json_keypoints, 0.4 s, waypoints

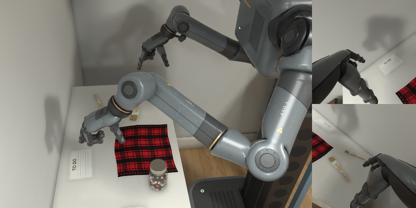R 400 -244 160, 0 0 -100, 100 0 0, 69, tips 17 -12 122, 29 102 124, 6 44 75, -13 40 67. L 589 207 199, 0 0 -100, -100 0 0, 69, tips 17 12 122, 29 -102 124, 6 -44 75, -13 -40 68. Camera 507 854 857, -9 -77 -63, -99 10 1
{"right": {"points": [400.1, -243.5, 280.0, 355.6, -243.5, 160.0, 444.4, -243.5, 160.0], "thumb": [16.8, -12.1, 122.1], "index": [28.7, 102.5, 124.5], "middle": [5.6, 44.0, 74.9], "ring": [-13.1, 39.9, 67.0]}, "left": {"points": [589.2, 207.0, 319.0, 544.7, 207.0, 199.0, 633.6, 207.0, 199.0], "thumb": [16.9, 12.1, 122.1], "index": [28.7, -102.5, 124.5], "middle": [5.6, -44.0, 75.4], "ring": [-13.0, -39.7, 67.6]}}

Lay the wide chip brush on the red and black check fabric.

{"right": {"points": [411.2, -234.5, 265.0, 380.6, -232.6, 145.1, 441.4, -236.5, 145.0], "thumb": [16.9, 6.7, 118.1], "index": [26.4, 79.1, 110.3], "middle": [5.6, 44.3, 75.0], "ring": [-13.0, 39.9, 66.9]}, "left": {"points": [559.8, 215.0, 309.0, 529.4, 215.0, 189.0, 590.2, 215.0, 189.0], "thumb": [17.0, -6.7, 118.1], "index": [26.4, -79.1, 110.3], "middle": [5.6, -44.2, 75.0], "ring": [-13.0, -39.8, 67.0]}}
